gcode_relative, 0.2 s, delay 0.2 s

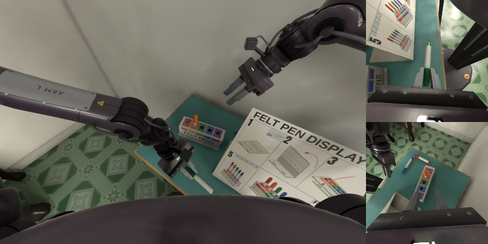R 448 -186 230, 2 54 -84, 100 -4 0, 38. L 238 -41 80, -33 -50 -80, -71 69 -14, 16. Base. Camera 128 -6 535, 59 -3 -81, -6 -100 0

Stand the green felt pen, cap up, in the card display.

T2 G91 G1 X16.6 Y-4.8 Z17.4 A1.4 B-6.3 C-4.5 S0.0
